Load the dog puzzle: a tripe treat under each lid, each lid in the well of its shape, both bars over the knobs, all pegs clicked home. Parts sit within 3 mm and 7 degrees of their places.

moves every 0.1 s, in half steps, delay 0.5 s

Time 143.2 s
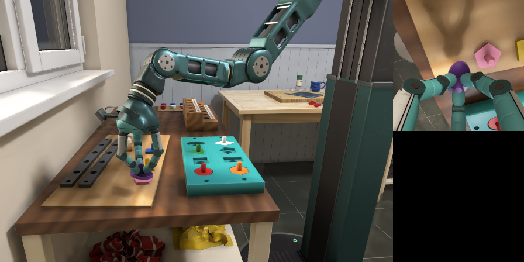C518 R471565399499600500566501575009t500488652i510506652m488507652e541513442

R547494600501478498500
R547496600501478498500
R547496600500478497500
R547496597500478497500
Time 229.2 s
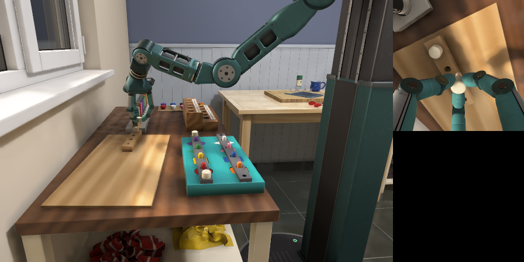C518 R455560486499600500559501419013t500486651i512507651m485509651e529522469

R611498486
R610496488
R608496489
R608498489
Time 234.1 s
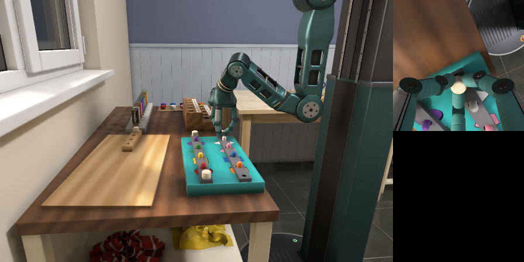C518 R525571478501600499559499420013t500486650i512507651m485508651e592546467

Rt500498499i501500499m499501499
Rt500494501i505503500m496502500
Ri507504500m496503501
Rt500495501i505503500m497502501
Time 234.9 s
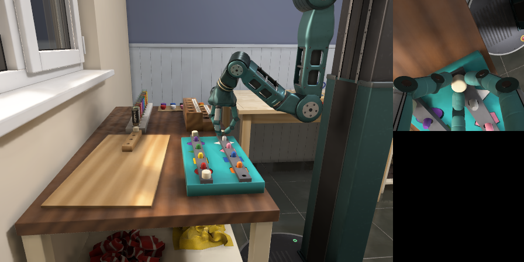C518 R525570478501600499559499420027t500479651i519511652m480511652e592546467

R464464509
R440470515500494500500
R418484520500486500500
R403496523500480500500
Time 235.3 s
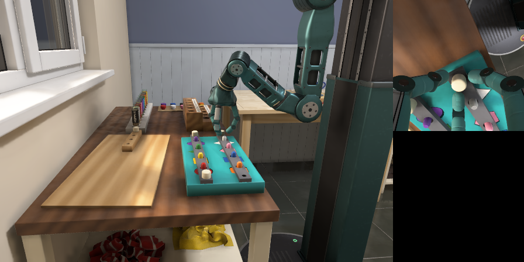C518 R525568477501600499559499420032t500476652i521512652m479512652e591546467

R396502525500480500500
R392504526502482501500
R392506526502484501500
R392506526500484503500
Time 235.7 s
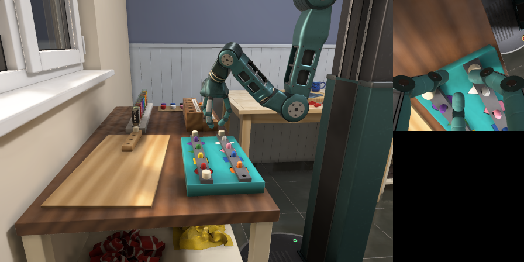C518 R513563480501600499563499423032t500476652i521512652m479512652e576545467

R390506525500482503500
R390504525500482503500
R392504526500482503500
R396506525500482503500
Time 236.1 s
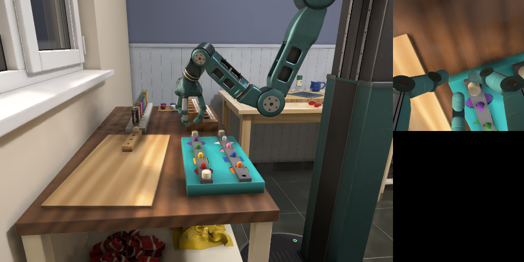C518 R493563485501600499572499431032t500476652i521512652m479512652e562542469

R405506522500482503500
R421506517500484503500
R436506514500490503500
R451508511500494503500
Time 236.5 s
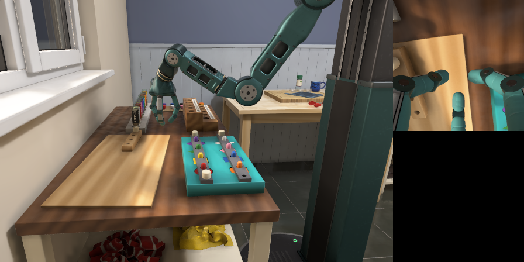C518 R466564492502600499582498442032t500476652i521512652m479512652e540531473

R465510507
R481510505502500501500
hold
hold
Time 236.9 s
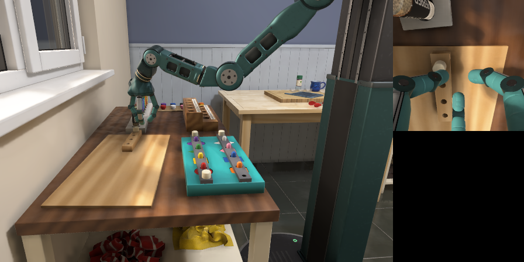C518 R449566497501600500588499452032t500476652i521512652m479512652e527519477

hold
R500506500
R502512501499500502500
R502520501
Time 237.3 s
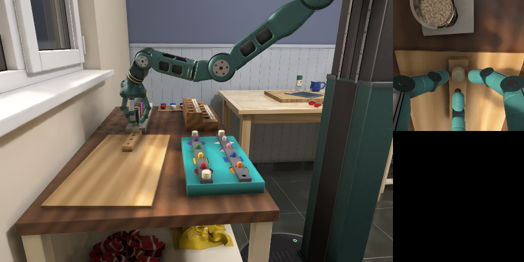C518 R444567498501600500588499453032t500476652i521512652m479512652e523515478

R502524501
R500522500502500501500
R500516500
R500508500
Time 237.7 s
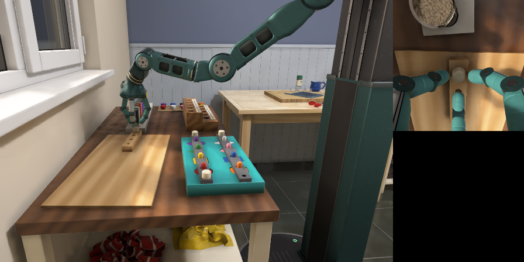C518 R444568498501600500588500453032t500476652i521512652m479512652e524515478

hold
hold
hold
Rt500505500i497498500m504498500
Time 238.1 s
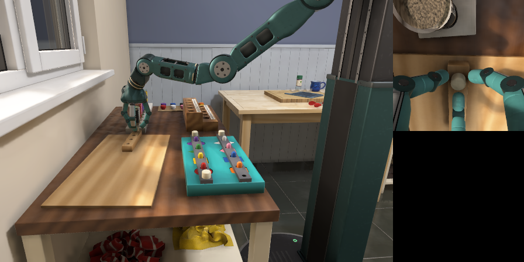C518 R444573498500600500588500453032t500476652i521512652m479512652e525516478

hold
Rt500505500m504498500
Rt500505500i497498500m504498500
Rt500505500i497498500m504498500
Rt500505500i497498500m504498500
Rt500499500i497498501m500500499
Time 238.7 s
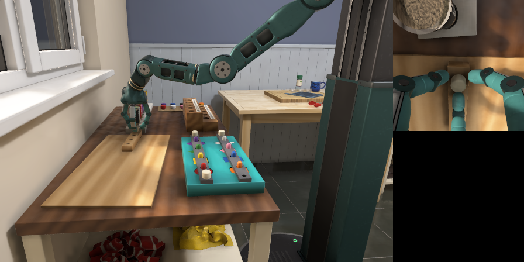C518 R444573498500600500588500453031t500477652i521512652m479512652e525516478

Rt500499500i499499501
Rt500516492i482490489m520488488
Rt500529483i469482475m534481475
R500494500t500526484i471483477m531482477
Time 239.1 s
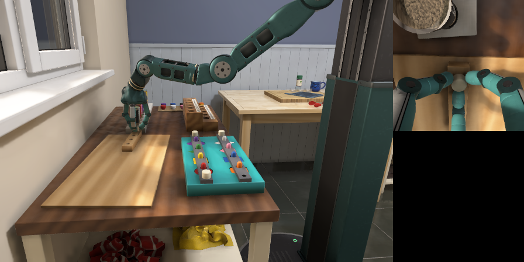C518 R444573498500600500588500453019t500484653i517510652m484509653e525516478

R500484500t500529481i468481473m535480472
R504466495t500528482
R512448486
R526450469498496499500i468482474
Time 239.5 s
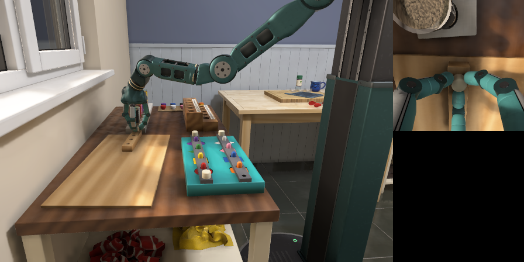C518 R444573498500600500588500453015t500485652i514508652m485508651e525516478

R544464451498492499500t500530480i466481471m536479469
R560482435500488500500t500533477i463479466m540477464
R569490424500488500500t500536473i460477460m542476458
R574494418500488497500t500537471i459476457m544475455
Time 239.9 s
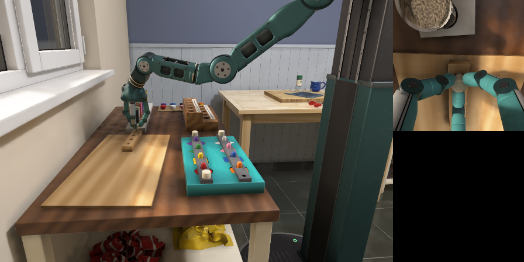C518 R444568498499600500588501452014t500486652i514508651m486508651e525517477

R575496417500486497500
R576496415500486497500
R576496415498488499500
R574496416498488499500
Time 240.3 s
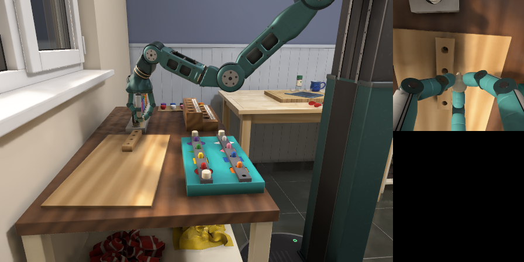C518 R455561486499600500591501458014t500486652i514508651m486508651e535527471

R574496416500486497500
R574496416500486497500
R575496417500488497500
R575496417498488499500
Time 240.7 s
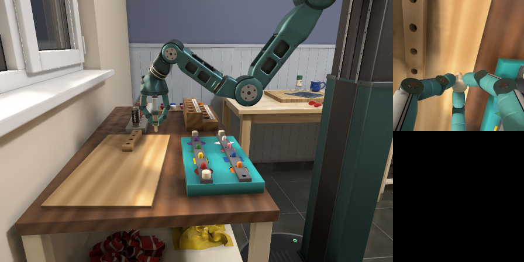C518 R471560468499600500595501467013t500487651i514508651m486508651e547535464

R575496417500488500500
R575496417500488500500
R574494416500486497500
R574496418500486497500i459477458m544476454
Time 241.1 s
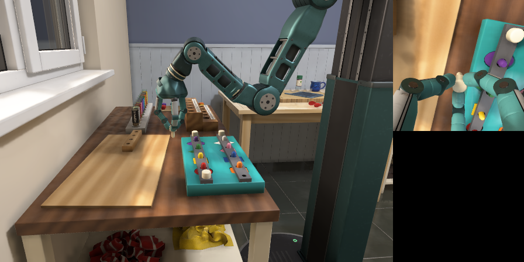C518 R487559450500600500597500477013t500487651i514508651m486508651e558540458

R574496418498488499500
R574496418498488499500
R573494420500486497500
R562496429498488499500
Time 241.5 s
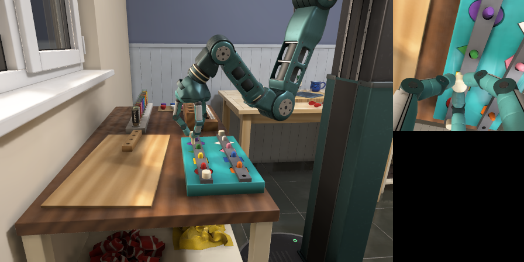C518 R503558431499600500599501486013t500487651i514508651m486508651e566542453

R550502443498488499500
R540510455t500535474i460478462m543477458
R534518463498496499500t500530479i465481470m539479466
R523524472t500527482i468483475m536481471
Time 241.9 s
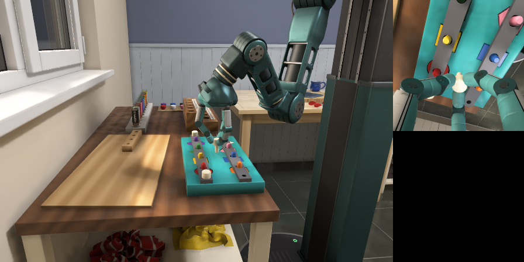C518 R519557414500600500600500496013t500487651i514508651m486508651e572542448

R510528488i468483475m536481471
R503522497i468483475m536481471
Ri468483475m536481471
Ri468483475m536481471
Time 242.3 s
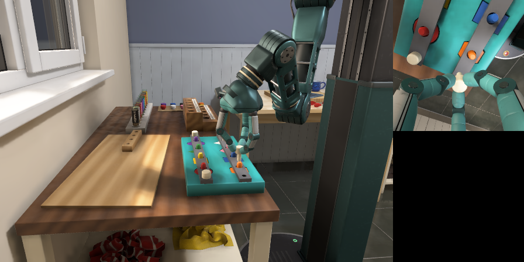C518 R529557403500600500600500503013t500487651i514508651m486508651e574542445

Ri468483475m536481471
Ri468483475m536482471
R500502500503500500500i468484475m536482470
R498506499507500504500i468484475m536482470
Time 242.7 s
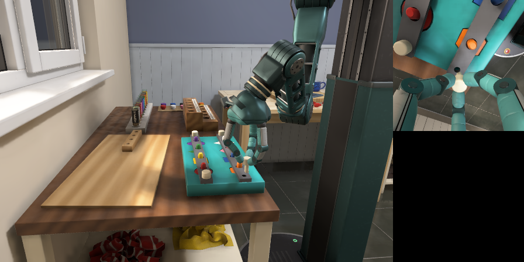C518 R532563399500600500600500503014t500487651i514508651m486508651e577543446

R497510497508500506500i468484476m536482471
R497514497506500505500i468484476m536482471
R500514500i468484476m536482471
R502512501i468484475m536482470
R502508501i468484475m536482470
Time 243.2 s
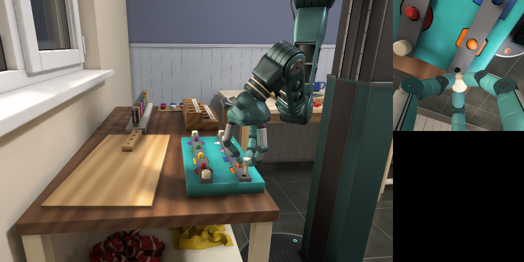C518 R532563399500600500600500503014t500487651i514508651m486508651e577543446

R500504500i468484476m536482471
Rt500529480i466483473m538481467
Rt500532477i463481468m541479462
Rt500535473i459479462m544477456
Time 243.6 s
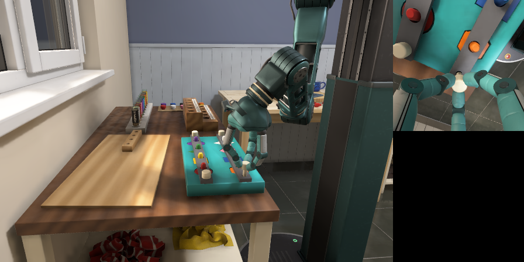C518 R532566399497600505600503503014t500487651i514508651m486508651e578543446

R500504500t500537471i458478459m545476453
R500510500i458478459m545477453
R500516500t500536472i458478460m545477453
R502522501i458478460m545477453
R500522500i458478460m545477453
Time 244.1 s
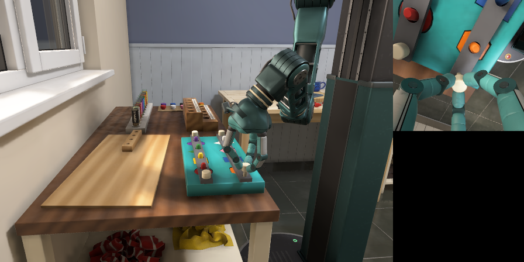C518 R532566399497600505600503503014t500487651i514508651m486508651e578543447

R500524500i458478460m545477453
R502528501i458478460m545477453
R502530501t500536472i458476457m543475456
R501522498
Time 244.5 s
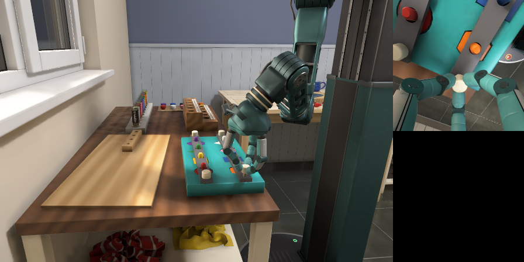C518 R532568399497600505600503503013t500487651i514508651m486508651e578543447

R503522500
hold
hold
R501508498
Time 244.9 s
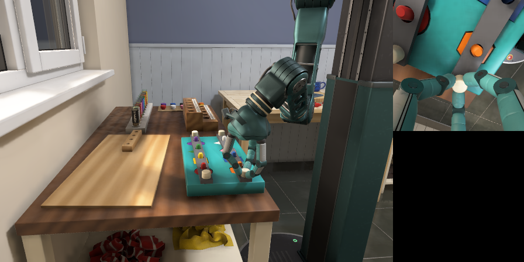C518 R532571399496600504600503503013t500487651i514508651m486508650e579543449

R501498498
R501496498
hold
hold
Rt500520488i475486482m526485482
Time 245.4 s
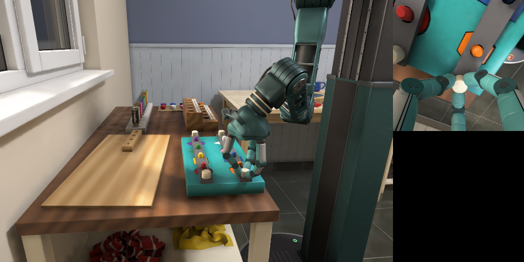C518 R532571399496600504600503503013t500487651i514508651m486508651e579543449

Rt500501500i499500500m501500500
Rt500499500i501500500m499500500
Rt500499500i501500500
Rt500499499i501500499m499500499
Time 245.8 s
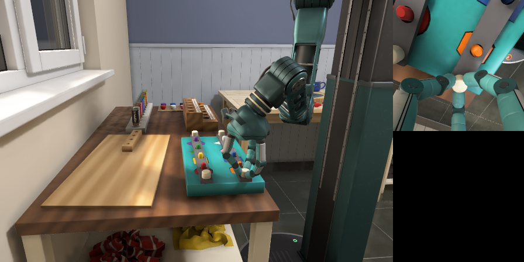C518 R532570399497600505600502503013t500487651i514508651m486508651e579543448

Rt500499499i501501499m499501499
Rt500491500i506504500m493504500
Rt500489500i508505501m493504501
Rt500492501i505503501m495503502
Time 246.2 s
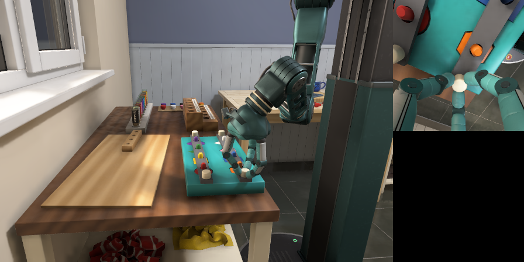C518 R532570399497600505600503503019t500484652i516509652m484509651e579543448

Rm498501501
R500496500
R499488502
R497470503
R499450502500500497500
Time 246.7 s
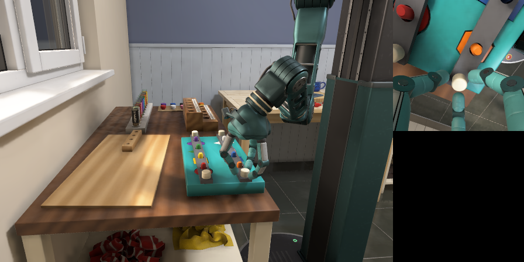C518 R532570399497600505600503503036t500474652i523513652m478513652e579543448

R500436500
R500432500
R500442500
R500460500
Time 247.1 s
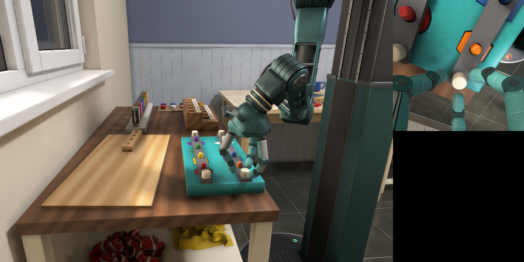C518 R532568399497600505600503504036t500473652i523513652m477513652e578543448

R500478500
hold
hold
hold
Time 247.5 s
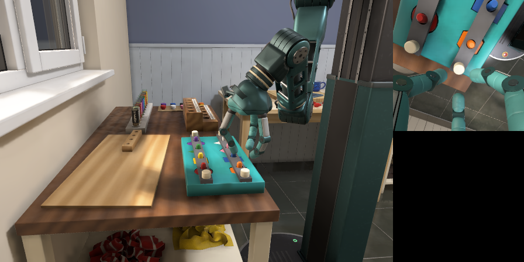C518 R532553399498600504600502503036t500473652i523513652m477513652e574540440

hold
hold
hold
hold
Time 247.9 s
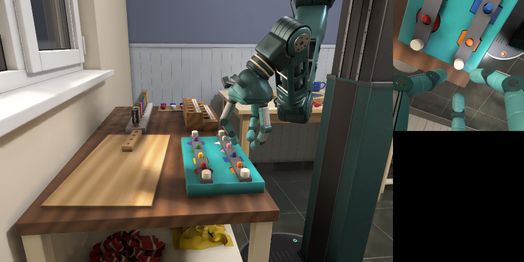C518 R532550399498600505600502503036t500473652i523513652m477513652e573539438

hold
hold
hold
hold
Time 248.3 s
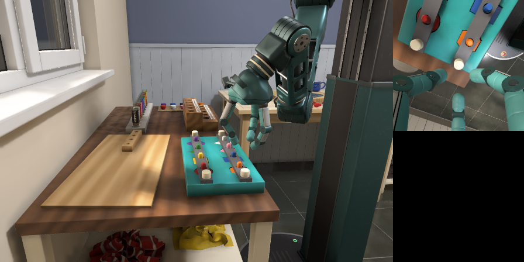C518 R532550399498600505600501503036t500473652i523513652m477513652e573539438

hold
hold
hold
hold
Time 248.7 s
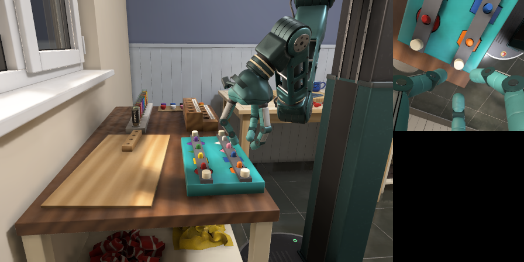C518 R532550399498600505600501503036t500473652i523513652m477513652e573539438

done
